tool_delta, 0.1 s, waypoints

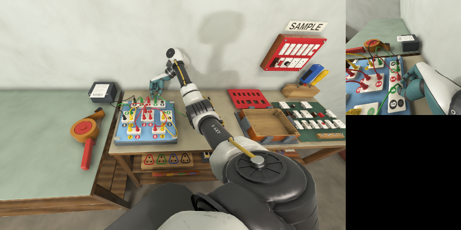R -72 494 544, -13 82 -56, -93 10 36, 3, tips 15 33 124, 16 60 125, 7 43 73, -10 39 63, -22 40 56. Base. Head -38 46. Camera 578, 4 77 64, 100 -5 0

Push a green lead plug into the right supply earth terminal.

R500500500500500500502t500499500i500502500m500500500r500500502l500500502 B500500500 E501500
